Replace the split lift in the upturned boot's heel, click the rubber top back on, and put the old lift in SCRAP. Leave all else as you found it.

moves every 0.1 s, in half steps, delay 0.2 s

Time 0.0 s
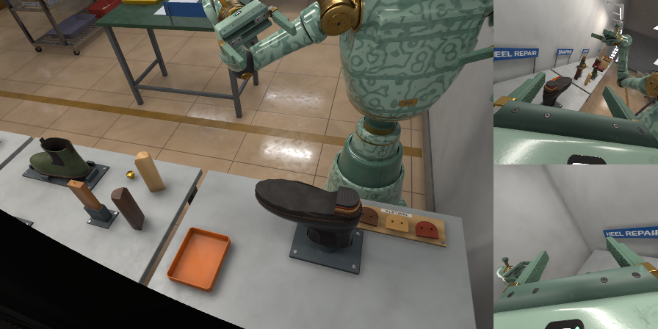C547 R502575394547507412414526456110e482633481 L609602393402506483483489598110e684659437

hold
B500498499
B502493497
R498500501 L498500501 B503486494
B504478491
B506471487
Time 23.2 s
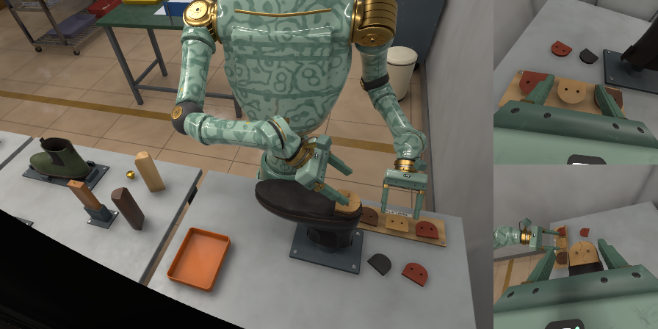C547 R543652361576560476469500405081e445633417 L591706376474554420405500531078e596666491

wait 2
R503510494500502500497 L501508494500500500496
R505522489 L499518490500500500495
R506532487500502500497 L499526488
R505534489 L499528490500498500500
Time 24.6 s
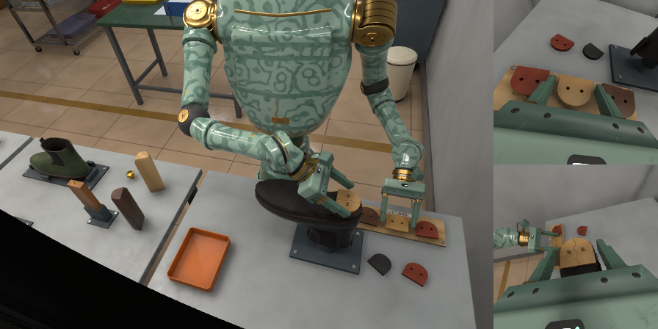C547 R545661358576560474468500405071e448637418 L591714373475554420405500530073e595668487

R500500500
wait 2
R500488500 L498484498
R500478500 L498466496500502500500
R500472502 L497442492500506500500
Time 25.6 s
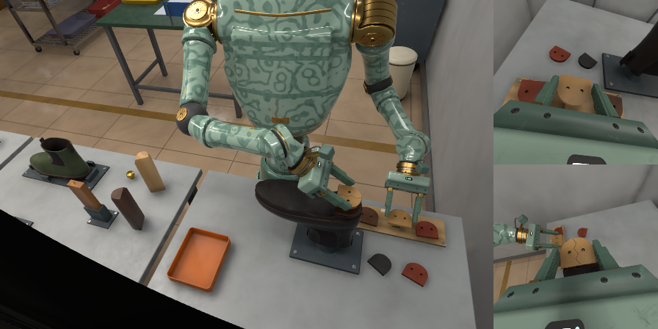C547 R544656358576560474468500405062e448635417 L590703371471554421406500535062e599667486

R439454523 L485442488500538502500e573472456
R418458531 L483442486498538500500
R409468536 L483442486500538500500
R407476538 L483444486500538500500
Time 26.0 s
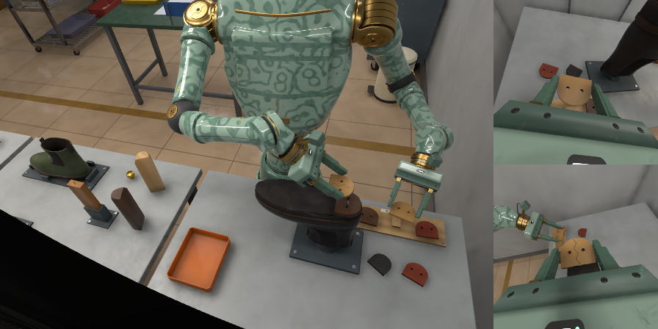C547 R538647361575560474468500405062e440632417 L587689368451554432418500558062e616661479

R409482536502500500500 L483444486500536500500
R422486531 L481446486500536502500
R439490525 L481446488500538502500
R458494517 L479448486500538500500
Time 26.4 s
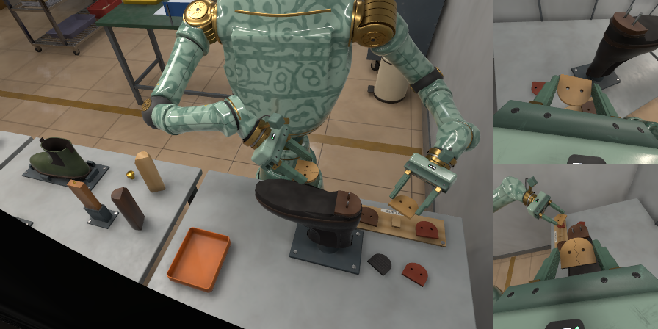C547 R518641369575560474467500406062e422631424 L583677365434555448438500578062e629654466

R475496511 L478448485500536500500
R489498505 L476450485500536500500e515466425
L474450485500536500500
L469452486500536500500
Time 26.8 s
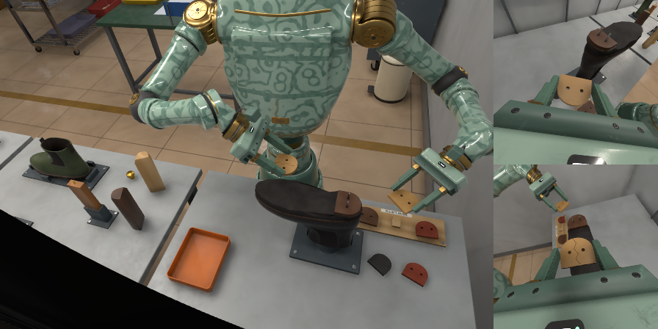C547 R508639373575560474467500405062e413630429 L579666362422554469462500593062e637645450

L465456488500538502500
L461460488500538502500
L459464489500536500500
L453470493500536500500
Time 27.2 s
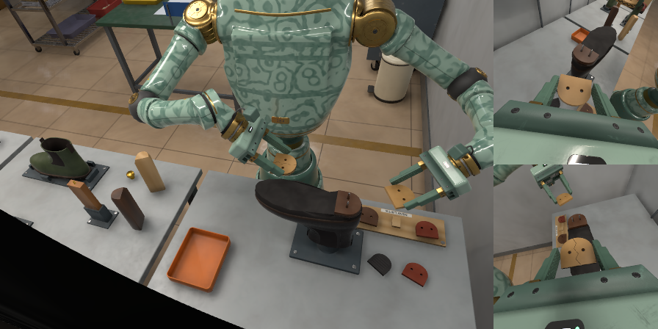C547 R508639373575560474467500405062e413630429 L572655360416554492490500600062e638637433

L444478498500536500500
L431490504498532500500
L420500509498526500500
L424508512500516500500
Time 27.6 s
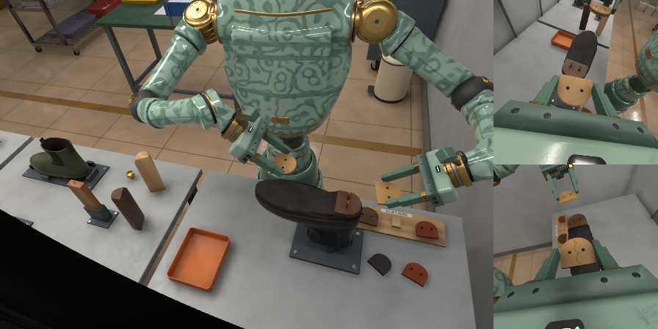C547 R508639373575560474468500405062e413630429 L562649358417554516518499598062e631633417

L436514513e464528484
L456512511
L477508509
L489504505
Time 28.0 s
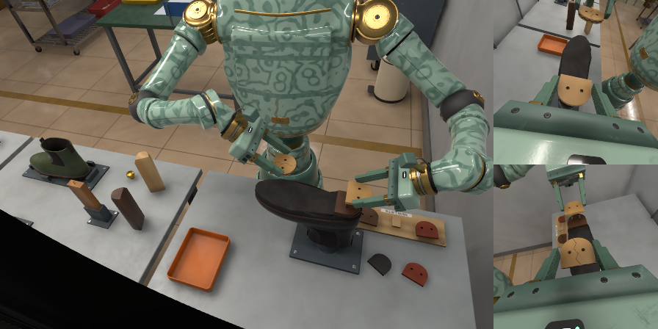C547 R508639373576560474468500405062e413630429 L546651360420555526531500595062e622637409

hold
hold
hold
L502504502
